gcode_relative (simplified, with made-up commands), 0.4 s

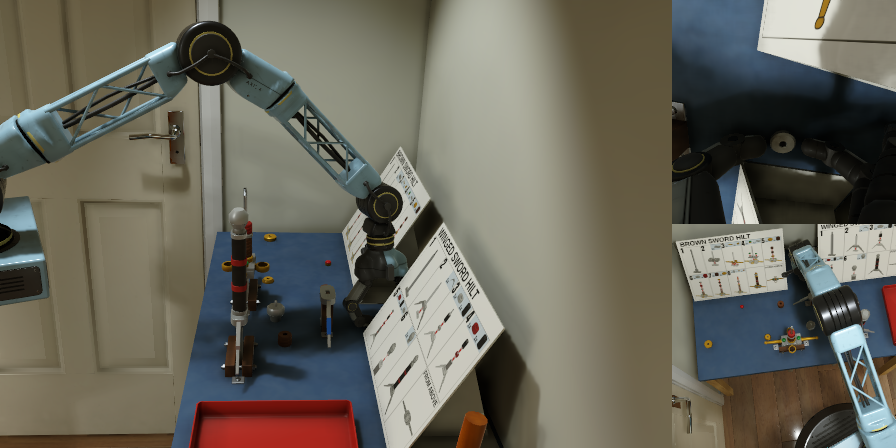R 842 -189 4, 2 -15 -99, 98 -17 5, 42, tips 0 -33 157, 30 125 157, 0 32 160, -30 124 157. Camera 113 -1361 791, 42 82 -37, 90 -44 4

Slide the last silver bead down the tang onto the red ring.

G91 G1 X0.4 Y0.2 Z-0.3 A0.0 B0.0 C0.0 S32.6
M100 (thumb) 0.0 5.0 0.6
M100 (middle) 0.0 -4.7 0.1
